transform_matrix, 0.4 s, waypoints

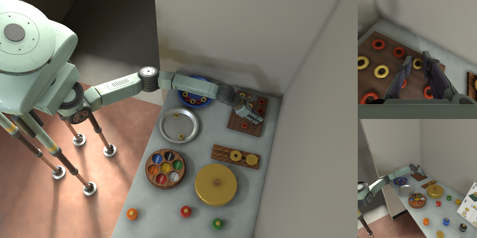R 958 372 40, 69 18 -70, 45 -86 23, 26. Base. Camera 883 -435 1473, -17 41 -90, 92 39 1
matrix: 0.560 0.452 0.695 0.958 0.475 -0.862 0.177 0.372 0.679 0.231 -0.697 0.040; gripper: 0.026
base: 0.000 0.000 0.000

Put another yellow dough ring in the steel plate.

matrix: 0.568 0.437 0.697 0.952 0.467 -0.869 0.164 0.370 0.678 0.232 -0.698 0.049
